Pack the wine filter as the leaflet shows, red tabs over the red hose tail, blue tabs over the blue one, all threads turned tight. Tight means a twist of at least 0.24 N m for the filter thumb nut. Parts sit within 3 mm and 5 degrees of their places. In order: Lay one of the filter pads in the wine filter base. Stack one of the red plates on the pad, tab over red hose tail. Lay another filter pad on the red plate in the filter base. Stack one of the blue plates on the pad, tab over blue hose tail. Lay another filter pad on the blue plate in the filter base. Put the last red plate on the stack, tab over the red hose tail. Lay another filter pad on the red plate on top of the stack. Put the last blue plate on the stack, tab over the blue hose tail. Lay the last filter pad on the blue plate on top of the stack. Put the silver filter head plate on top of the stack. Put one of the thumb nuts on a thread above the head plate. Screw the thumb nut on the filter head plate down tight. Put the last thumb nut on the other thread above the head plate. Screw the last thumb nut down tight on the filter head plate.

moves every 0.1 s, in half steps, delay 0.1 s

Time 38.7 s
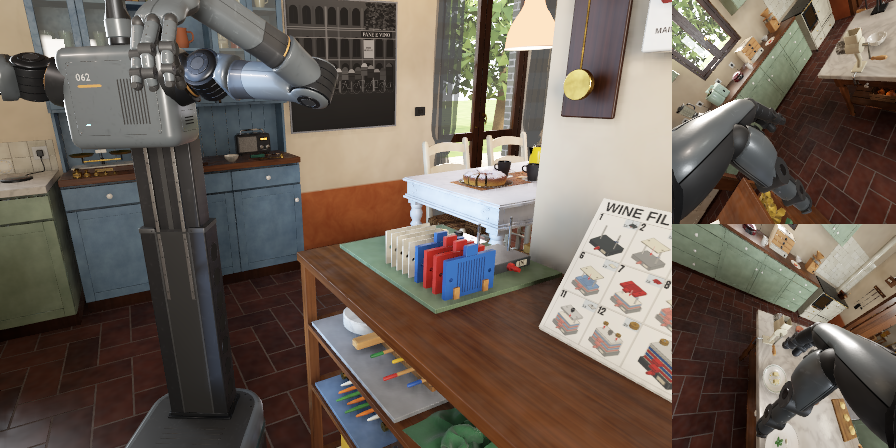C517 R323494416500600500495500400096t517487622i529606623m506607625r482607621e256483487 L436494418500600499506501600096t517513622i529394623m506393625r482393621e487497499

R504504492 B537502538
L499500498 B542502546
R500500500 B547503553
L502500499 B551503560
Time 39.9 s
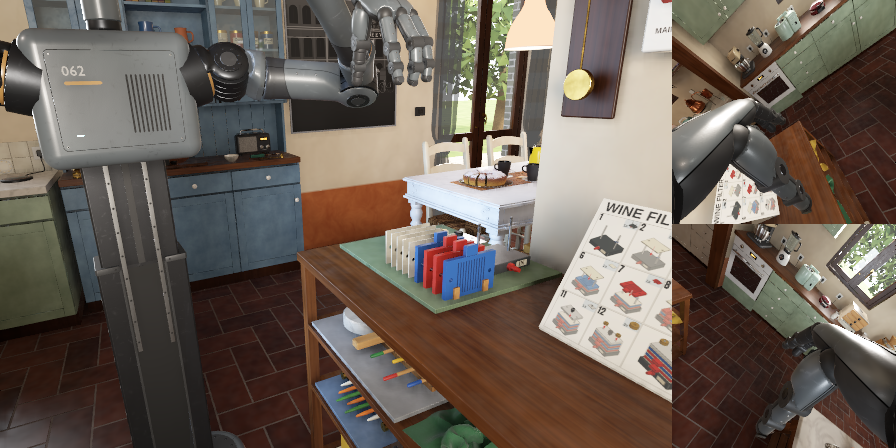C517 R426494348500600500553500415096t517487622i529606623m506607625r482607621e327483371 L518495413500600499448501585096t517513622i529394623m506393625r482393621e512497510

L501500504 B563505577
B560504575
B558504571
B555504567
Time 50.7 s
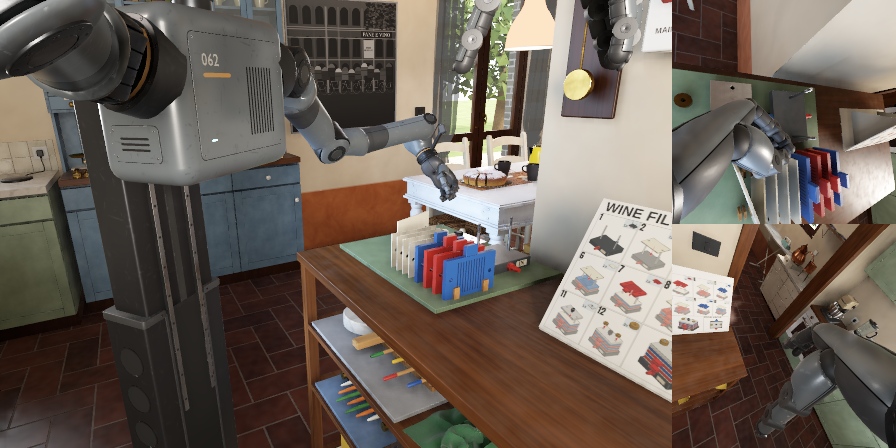C517 R540494349500600500590500457096t517487622i529606623m506607625r482607621e451483314 L581573551495533406436427477000t514453620i524449624m506447624r487451619e494534538

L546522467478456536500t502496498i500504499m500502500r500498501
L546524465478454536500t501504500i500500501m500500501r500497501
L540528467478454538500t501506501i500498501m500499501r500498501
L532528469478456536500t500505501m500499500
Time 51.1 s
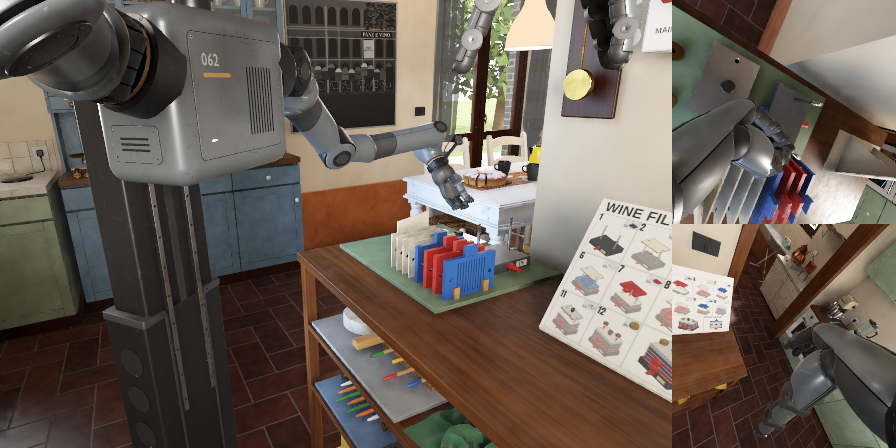C517 R540494349500600500590500457096t517487622i529606623m506607625r482607621e451483314 L591577544520520404467409475000t515455620i524448625m506446625r487450620e497537533

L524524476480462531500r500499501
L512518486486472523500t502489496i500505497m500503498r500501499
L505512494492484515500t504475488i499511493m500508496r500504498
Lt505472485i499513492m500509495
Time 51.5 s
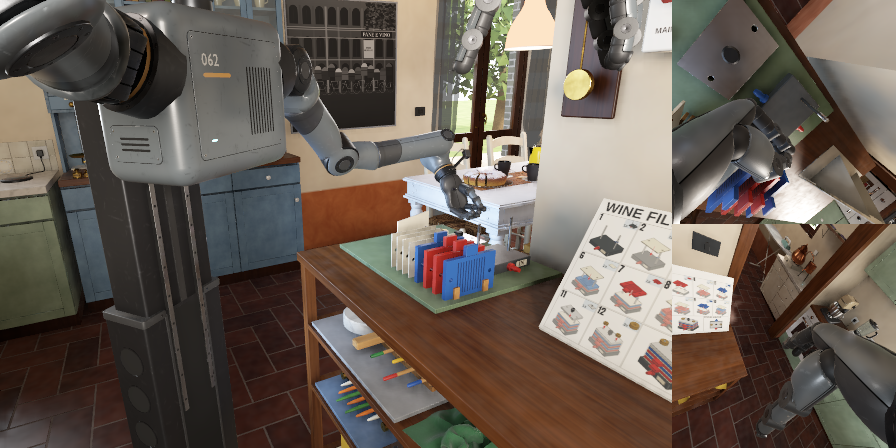C517 R540494349500600500590500457096t517487622i529606623m506607625r482607621e451483314 L598582539542514410496402483000t514460621i524451624m506446625r487449621e498540529

Lt504482491i499508495m500505497r500501500
L500500500t502492496i500504498m500503498
Lt501501500i500500501m500501500r500498501
L500498500503504495500t501503500i500498501m500500501r500497501
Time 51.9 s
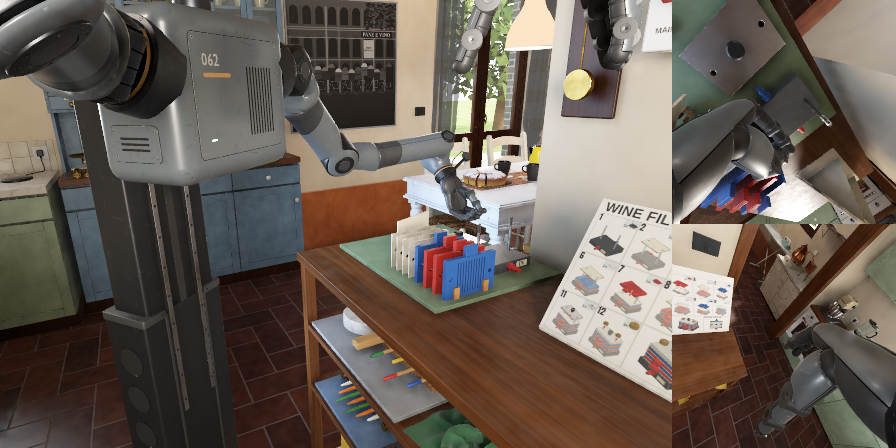C517 R540494349500600500590500457096t517487622i529606623m506607625r482607621e451483314 L598583539544514411499401484000t514453618i524450624m506446624r487451620e499540529

L500496500509512489500t500510502i501492502m500495501r499492501
L499494503516522478500t500517503i501485503m500490501r499488501
L499492504523532468500t500517503i501485501m500489500r499491500
L495494506529538464500t501512502r499491500
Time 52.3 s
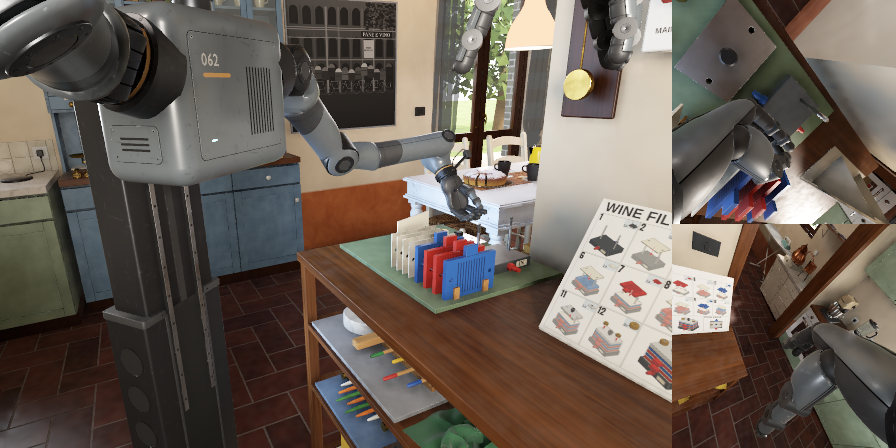C517 R540494349500600500590500457096t517487622i529606623m506607625r482607621e451483314 L598583539537516409489403478004t514462620i524442626m506442625r487444621e499540530

L494494506530540461500t501505502i500497499
L489496505528542462500t501501501i500499499m500499500
L485496507528542462500t501499501i500501499
L481498508528542462500
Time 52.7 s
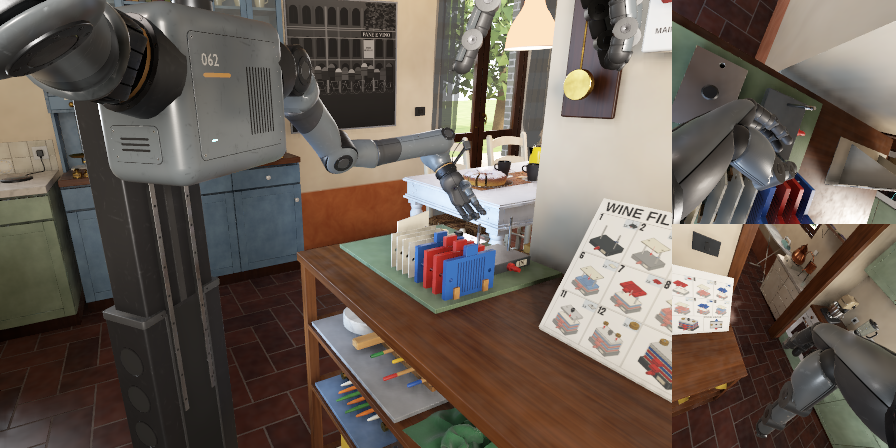C517 R540494349500600500590500457096t517487622i529606623m506607625r482607621e451483314 L596582540515529405454417468024t515474623i525433626m506434625r486435621e498539531

L478498511528544462500
L474500512527544460500t501499500m500501500
L470500511525544461500
L466502513525544461500t501499501i500501500
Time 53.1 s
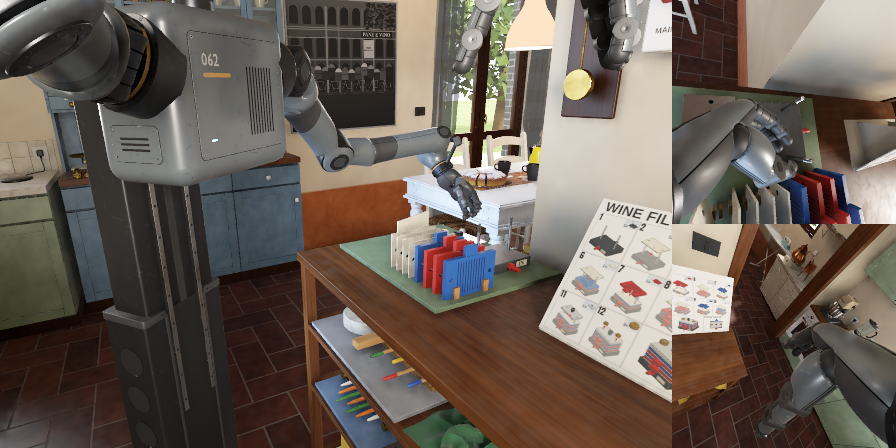C517 R540494349500600500590500457096t517487622i529606623m506607625r482607621e451483314 L590582543496547412423442472022t516473623i525434625m506434625r486435621e495538533

L463502516525544459500
L459504515525544459500
L455504516525542459500
L453506519527542458500
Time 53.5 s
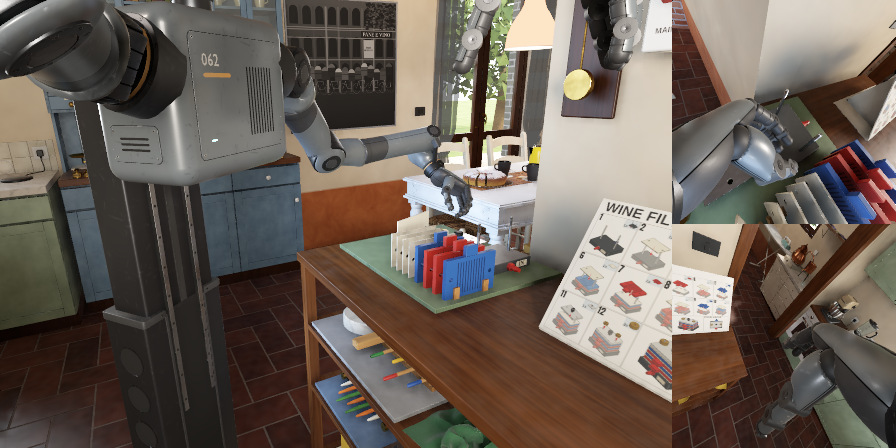C517 R540494349500600500590500457096t517487622i529606623m506607625r482607621e451483314 L582583546486566426404472493020t516472624i525435625m506435625r486435621e489539535

L450506520526542456500
L446506521526540456500
L442506522526538454500
L442506522526538454500
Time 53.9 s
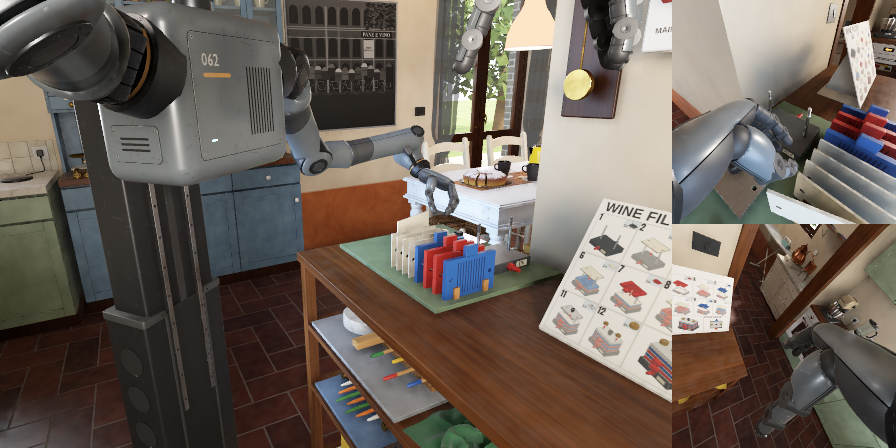C517 R540494349500600500590500457096t517487622i529606623m506607625r482607621e451483314 L572585551491583445402503520020t516472624i525435625m506435625r486435621e480541535

L442508522528536454500
L448510520528534454500
L455514516528534456500
L468516510526530463500
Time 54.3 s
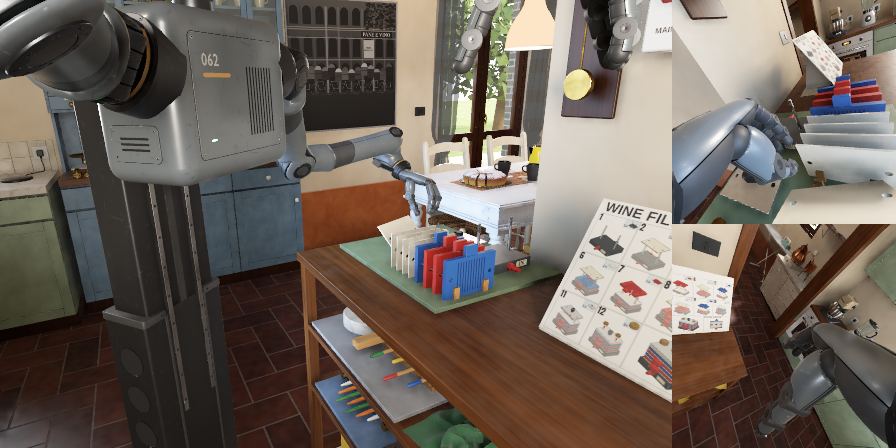C517 R540494349500600500590500457096t517487622i529606623m506607625r482607621e451483314 L560587557509592463417528548020t516472624i525435625m506435625r486435621e469543534

L481516506520524471500
L492510502511514482500
L498506501505506494500
hold
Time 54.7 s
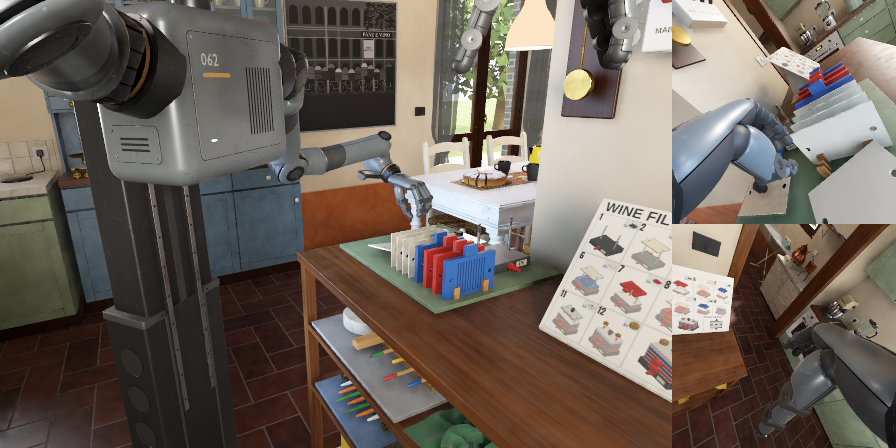C517 R540494349500600500590500457096t517487622i529606623m506607625r482607621e451483314 L556590559525593474434536566020t516472624i525435625m506435625r486435621e465545532

hold
hold
Lt500502500i500496500m500499500
Lt499516502i502479500m500488501r500495501
Lt499539498i504462496m500466498r498483502
